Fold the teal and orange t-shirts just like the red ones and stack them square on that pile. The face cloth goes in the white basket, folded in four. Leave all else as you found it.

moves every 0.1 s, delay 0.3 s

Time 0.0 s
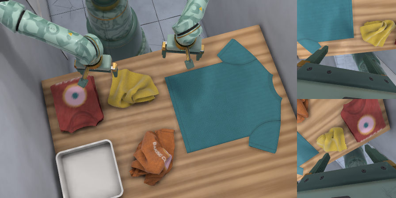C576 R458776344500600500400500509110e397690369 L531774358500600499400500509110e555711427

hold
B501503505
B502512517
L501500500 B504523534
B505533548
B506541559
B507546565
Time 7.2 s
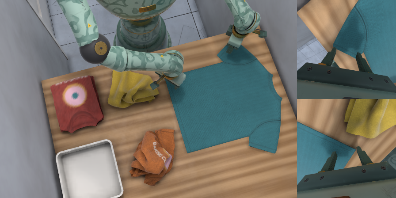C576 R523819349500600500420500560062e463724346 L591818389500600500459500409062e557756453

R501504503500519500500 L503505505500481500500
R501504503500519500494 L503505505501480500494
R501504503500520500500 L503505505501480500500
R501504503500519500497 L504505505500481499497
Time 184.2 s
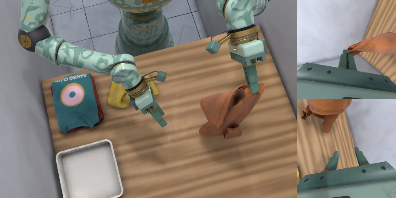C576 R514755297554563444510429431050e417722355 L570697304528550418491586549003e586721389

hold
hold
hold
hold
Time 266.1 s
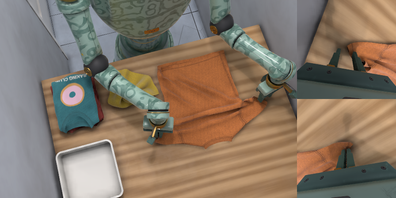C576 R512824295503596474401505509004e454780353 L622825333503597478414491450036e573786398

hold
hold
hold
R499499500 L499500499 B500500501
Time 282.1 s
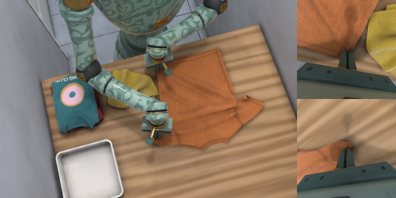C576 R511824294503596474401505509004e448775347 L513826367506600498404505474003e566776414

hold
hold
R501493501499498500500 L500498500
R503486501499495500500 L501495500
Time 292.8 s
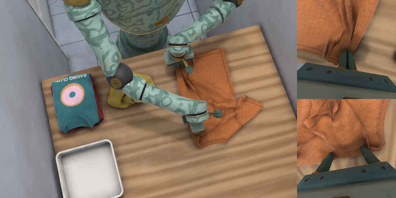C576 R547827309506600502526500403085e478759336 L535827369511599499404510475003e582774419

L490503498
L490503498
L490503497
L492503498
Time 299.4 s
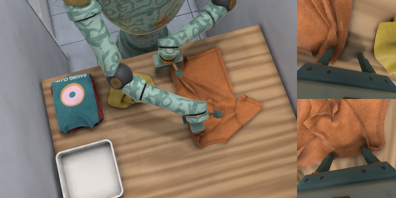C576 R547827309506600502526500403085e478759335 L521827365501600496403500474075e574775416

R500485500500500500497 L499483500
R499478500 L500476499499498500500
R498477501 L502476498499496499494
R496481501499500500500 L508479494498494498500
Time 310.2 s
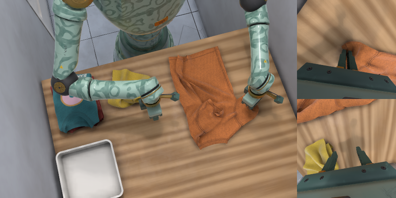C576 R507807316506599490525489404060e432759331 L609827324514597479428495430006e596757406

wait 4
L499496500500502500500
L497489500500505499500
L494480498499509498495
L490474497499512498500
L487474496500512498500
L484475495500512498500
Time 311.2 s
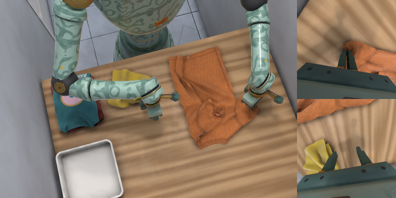C576 R507807316506599490525489404060e432759331 L608824324514597478425496434006e597757407

L479479494500511499500
L476481494499511499500
L474484493499511498500
L473487493500511498500
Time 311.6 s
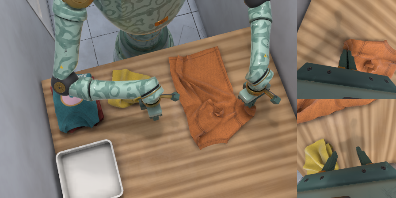C576 R507807316506599490525489404060e432759331 L603813322513596475415498448003e599756408

L471489492500510498500
L471491492500510498500
L470494492499510499500
L471497493499510499500
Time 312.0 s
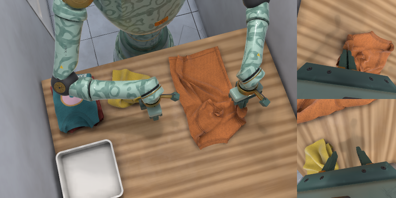C576 R507807316506599490525489404060e432759331 L592807320511596473408500461003e598755407

L470500493500510499500
L470502492500511498500
L470504492499511498500
L472506493499510498500
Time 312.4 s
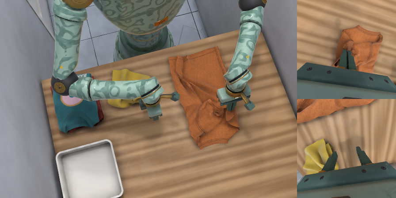C576 R507807316506599490525489404060e432759331 L581805317509595470404501473003e595756403

L472510494499510498500
L472513493499512498500
L476517494499512498500
L479519495499512498500
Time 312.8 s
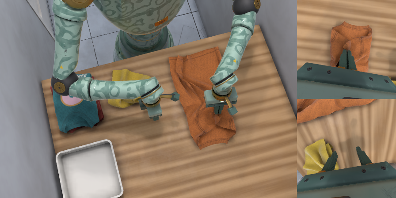C576 R507807316506599490525489404060e432759331 L567808313507595469401504490003e589757399

L483523496499512498500
L487525497499513498500
L491522499499511499500e494500497
L495517500499508499500e496500498
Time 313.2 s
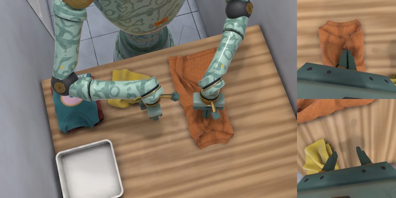C576 R507807316506599490525489404060e432759331 L558815311505594467401508507003e583758397

L498508500
L499503501500502500500
L500500500
hold
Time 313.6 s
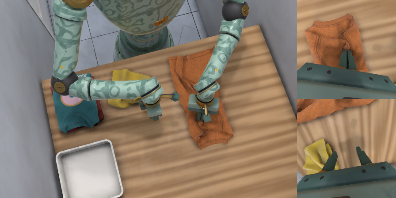C576 R507807316506599490525489404060e432759331 L554824310502594465403510520003e579758396

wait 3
L498497500500500500512
L496494500500500500520
L495490499
L494487500
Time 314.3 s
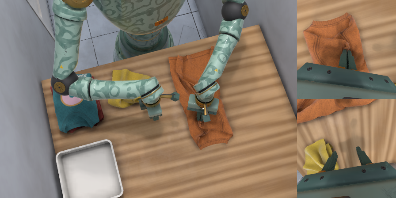C576 R507807316506599490525489404060e432759331 L554824310502594465403510521003e579759396

L494485500
L496485501
L497484501
L497484502
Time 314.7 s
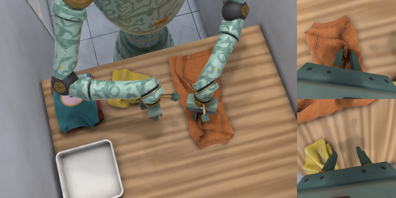C576 R507807316506599490525489404060e432759331 L553821310502594465403510521023e579758395

L498487502
L499490501
hold
hold
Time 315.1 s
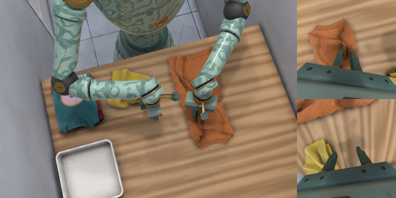C576 R507807316506599490525489404060e432759331 L551814311502594465403510521023e580757395

hold
R500497500 L500497501
R500491500e500485494 L500491501e496496502
R500483500e499471492 L500483500e491489504
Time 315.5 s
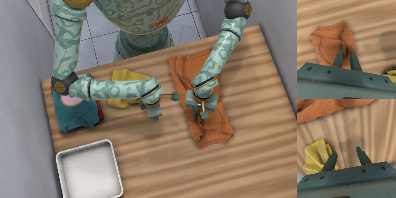C576 R507807316506599490525489404060e432759331 L551811311502594465403510521023e581757395

R500476500e499463492 L499476500e488483504
R500471501e499462492 L499471501e489481504
R500473501e499466494 L500473501e491481503
R500475500e499469496 L500476500e492481503
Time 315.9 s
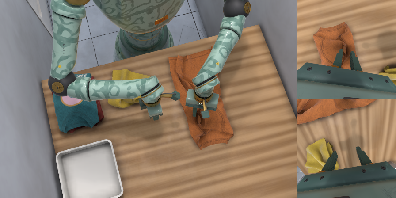C576 R507802316506599490525489404060e431753329 L551806311502594465403510521023e580755396

R500479501e500472497 L500479500e492482503
R499479500e500472498 L499479501e492482503
R499479501e500472498 L499479501e491481503
R500479500e500471498 L500480500e490481503
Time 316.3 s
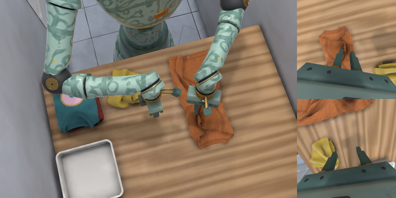C576 R507791316506599490525489404060e431739326 L551796311502594465403510521023e576747397

R500485500e501474499 L500486501e489483503
Re501483499 Le490491503
R500498501
hold
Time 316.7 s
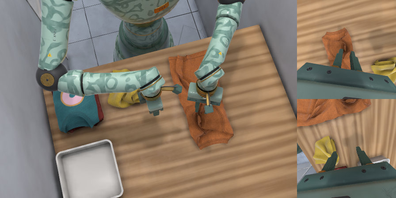C576 R507783316506599490525489404060e431727325 L550787311502594465403510521023e572739399

hold
R500499500
hold
Le492504501
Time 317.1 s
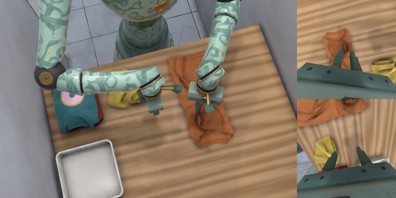C576 R507782316506599490526489404060e431723325 L551787311502594465403510521023e570737400

L499499500e484508503
Le480509503
Le484506502
hold
hold
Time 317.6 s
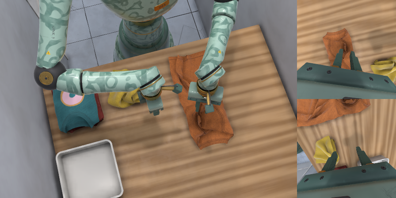C576 R507782316506599490526489404060e431723325 L551786311502594465403510521023e567739400

hold
L504502509501497500500
L507505520502494500505
L512508533503491500500
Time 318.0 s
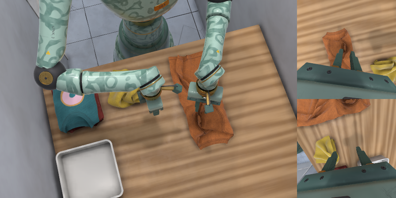C576 R507782316506599490526489404060e431723325 L550786311502594465403510521023e563740401

L514510541504489500505
L516513545505487500500
L516514546505487499504
L515514546505487500500
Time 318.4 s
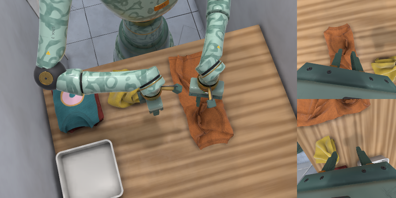C576 R507782316506599490526489404060e431723325 L553788318504595468401509514028e563744407

L515514546505488500500
L515514546505490501500
L514514546505492501503
L513515546506493501500
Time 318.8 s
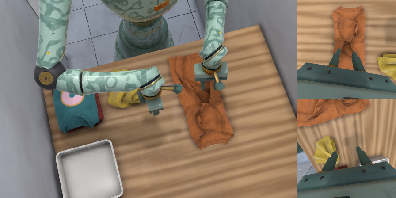C576 R507782316506599491526489404060e431723325 L559793334509596474400509499035e564753422

L513516546506493502500
L514516546505493502500
L513515545505493502500
L510512536504494501500
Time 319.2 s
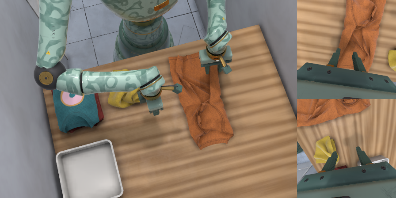C576 R507782316506599490526489404060e431723325 L566800355511598483402508485038e563757436

L507510527503496501503
L504505514502498500500
hold
hold
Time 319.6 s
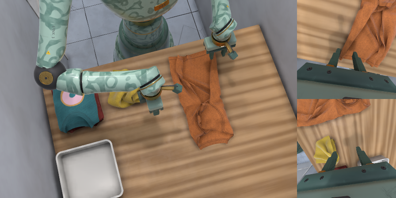C576 R507782316506599490526489404060e431723325 L572806373510599490403507476038e564759451

hold
hold
hold
L499508507500505506496e512498508
L499515514500509511493
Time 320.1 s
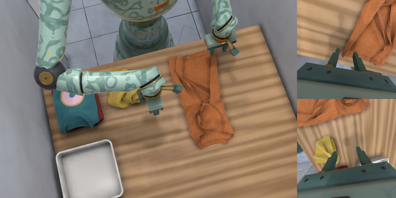C576 R507782316506599490526489404060e431723325 L573807376510599492404507474041e564759453

L499520517500511513500
L498520513499511513500
L497520509499509511500
L497520505499506508500
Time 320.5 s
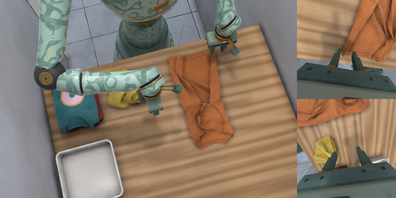C576 R507782316506599490526489404060e431723325 L573811380500600492402498482034e568758456

L497522503500503504500
L498522502
L499514501
hold
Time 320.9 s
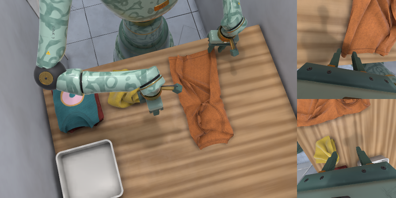C576 R507782316506599490526489404060e431723325 L572820383485599492401485494034e573756459

hold
hold
hold
L499500501
L499501500
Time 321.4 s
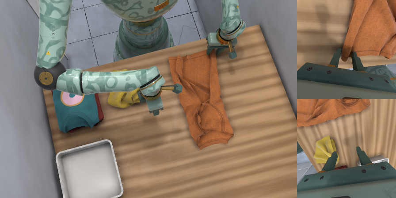C576 R507782316506599490526489404060e431723325 L571825383485599492401484494034e573757458

L500502500
L500502500
hold
L499501500
L499501500
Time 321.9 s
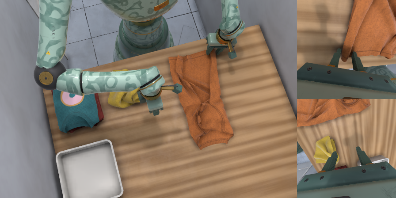C576 R507782316506599490526489404060e431723325 L571826383485599492401484494034e572757458

L499501500
L500501500
L500501500500500500492
L502501500
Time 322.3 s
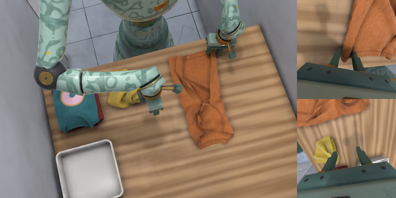C576 R507782316506599490526489404060e431723325 L571826383485599492401484494034e572757458

L502500500500500500493
L503500500
L503501501500500500490
L503502501500500500490
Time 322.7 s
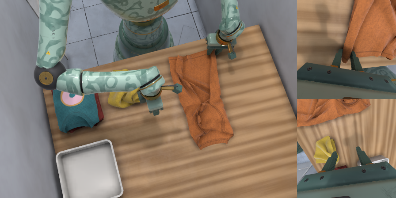C576 R507782316506599490526489404060e431723325 L572827383485599492401484494020e572757458

L503502500500500500497
L503502500
hold
hold
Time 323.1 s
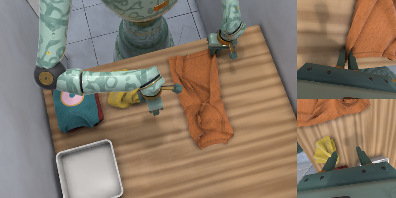C576 R507782316506599490526489404060e431723325 L573827383485599492401484494006e573757458

hold
L502501501
hold
hold
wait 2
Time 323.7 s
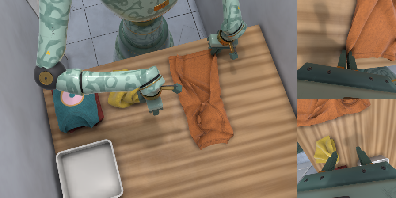C576 R507782316506599490526489404060e431723325 L573827383484598492401484494006e573756458

L500502500
hold
hold
L501501501
hold
hold
L500501500
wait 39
L499496500499499501500
L496490499499498501500
L489484497500497502495
L482482495500496502500
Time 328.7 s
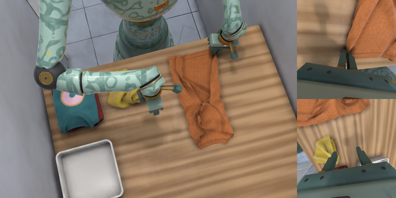C576 R507782316506599490526489404060e431723325 L573827383485599492401484494006e573756458

L476486493499495503500
L473494493499495503500
L473503493500495503500
L475509493500495503500
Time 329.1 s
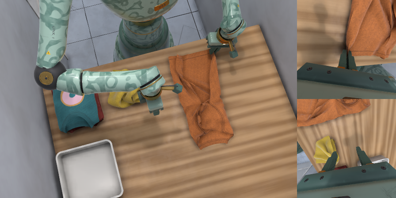C576 R507782316506599490526489404060e431723325 L570823382483598491402482491003e572757459

L483513495499495502500
L491513498499496502500
L497508500
hold
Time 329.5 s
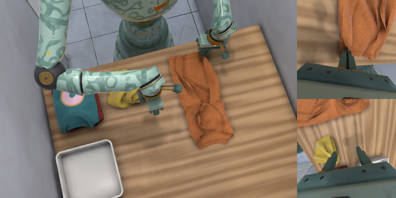C576 R507782316506599490526489404060e431723325 L558822379479597489404477483003e566758457

hold
R500500501 L500500500500500500510
R501501503 L500500500500500500512
R503502507
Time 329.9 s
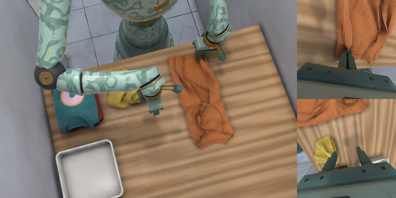C576 R507782316506599490526489404060e431723325 L556825379478597488405476480003e564759457

R504504511 L500498501500500500503
R506506515 L501493501
R508508519 L502489501500500500504
R509509522 L502486500
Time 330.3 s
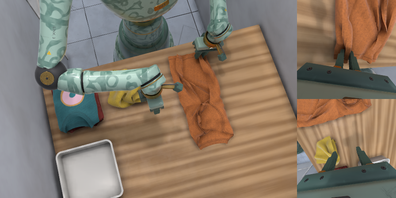C576 R508783318506599490526489404060e431723325 L556825379478597488405476480018e564759457

R510510524 L502485501500501500503
R511511525 L502487501499504499500
R511512525500500500495 L501491500499508497503
R511513526 L501494500498513496500
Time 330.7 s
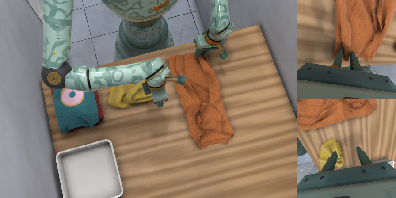C576 R511786326506599490525489404060e435726327 L557821379478597488405476480025e565758458

R512514527500501499496 L500495500497516495503
R513515528 L500495502497518495500
R513516530500500499496 L501495502496519495503
R513516529 L501496501496519495500
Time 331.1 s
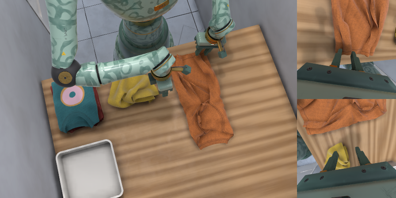C576 R516791336506599490525489404051e440731330 L557817379480597488402479494031e567758458

R512517530500500500497 L500497501497519495503
R512516528500500499500 L499497501497518495500
R510516526500500499497 L500498501497518495503
R509515523 L500499501497518495500
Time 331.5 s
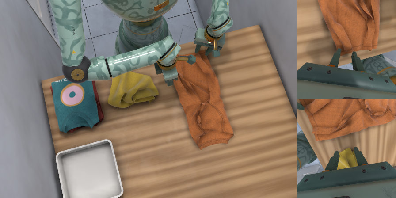C576 R521797347507599490525489404047e447737335 L558816380484598488403486518034e571757459

R507515521 L500499501497519495500
R505513518 L500500502497519495500
R504512518 L500500501498519495500
R504511516 L500501501499518496500
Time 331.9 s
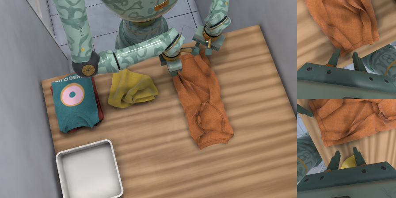C576 R526804358507599490524489404041e453743341 L557815380488598487410495544040e575756458

R504511515 L500502501499518496500
R504512514 L500503502499519496500
R504511514 L500503501499519495500
R503510513 L500503501499519495500
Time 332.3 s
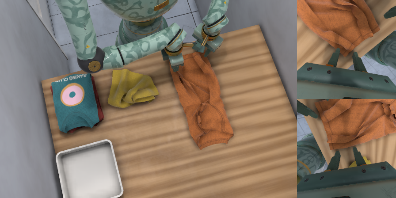C576 R528810365508599490524488404041e456746346 L558815380492599487427503569040e578755458

R502510512 L499504501499519496500
R501510510 L500505501499518496500
R500509509 L500505501499518496500
R500507507 L500504501499515496500
